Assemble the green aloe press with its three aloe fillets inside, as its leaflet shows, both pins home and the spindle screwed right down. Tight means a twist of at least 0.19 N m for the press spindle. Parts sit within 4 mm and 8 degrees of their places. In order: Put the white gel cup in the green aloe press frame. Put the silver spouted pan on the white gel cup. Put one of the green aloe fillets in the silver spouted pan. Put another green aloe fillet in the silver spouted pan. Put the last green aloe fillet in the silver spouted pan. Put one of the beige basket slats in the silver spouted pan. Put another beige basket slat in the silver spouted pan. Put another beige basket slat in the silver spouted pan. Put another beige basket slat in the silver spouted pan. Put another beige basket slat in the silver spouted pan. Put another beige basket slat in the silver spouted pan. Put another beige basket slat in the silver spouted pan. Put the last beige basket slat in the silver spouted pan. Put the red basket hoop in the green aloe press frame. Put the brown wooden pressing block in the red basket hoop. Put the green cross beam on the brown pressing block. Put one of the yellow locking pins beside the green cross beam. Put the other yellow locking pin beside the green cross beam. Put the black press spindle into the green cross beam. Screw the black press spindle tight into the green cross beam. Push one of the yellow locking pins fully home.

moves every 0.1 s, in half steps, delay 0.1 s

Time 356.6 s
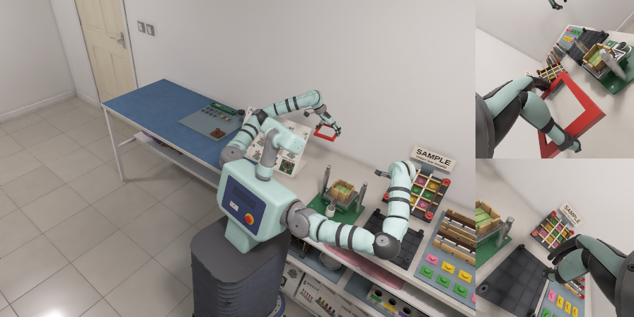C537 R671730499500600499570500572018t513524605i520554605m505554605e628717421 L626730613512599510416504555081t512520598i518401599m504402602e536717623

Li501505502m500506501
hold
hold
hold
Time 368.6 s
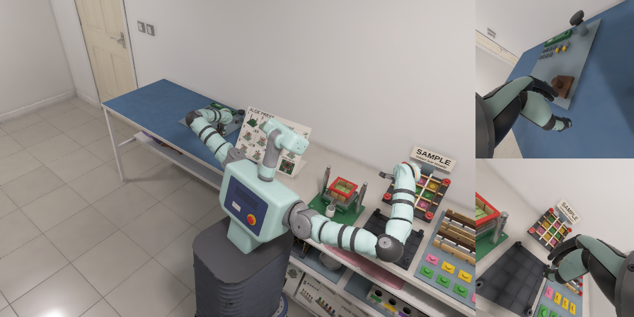C537 R675730495500600500571500571018t513524605i520554605m505554605e631716418 L485785691499600500537500407048t513491605i518431606m504430605e455715611

L469508599503472499500
L483506579502476501500
L494502555502482501500
L499498528
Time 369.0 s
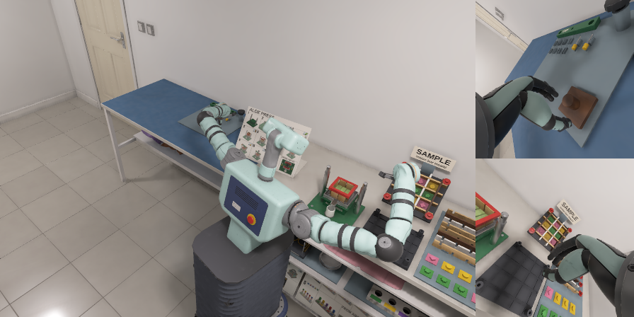C537 R675730496500600499571500571018t513524605i520554605m505554605e631716418 L477788711500600499555499417048t513491605i518431606m504430605e468722623

L503498507
L504498498502500501500
hold
hold
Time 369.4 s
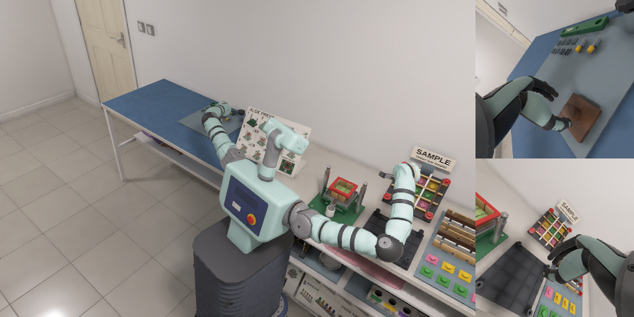C537 R674730495500600499571500571018t513524605i520554605m505554605e631717417 L477788715500600500558500419048t513491605i518431606m504430605e472725626

hold
hold
L501496498
L501494498
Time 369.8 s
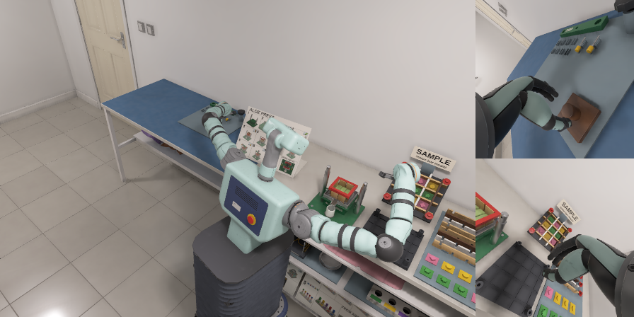C537 R675730495500600499571501571018t513524605i520554605m505554605e631716418 L478788715500600500558500419048t513491605i518431606m504430605e472725626

hold
hold
hold
L500514496
L501532494
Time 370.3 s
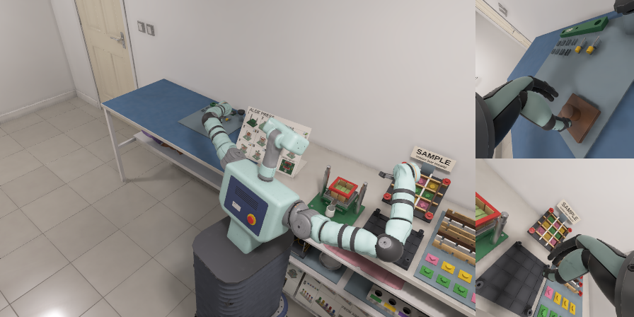C537 R675730495500600499571500571018t513524605i520554605m505554605e631716418 L478788715500600500558500419048t513491605i518431606m504430605e472725626

L502534497
L501528498
L501520498
L499512497
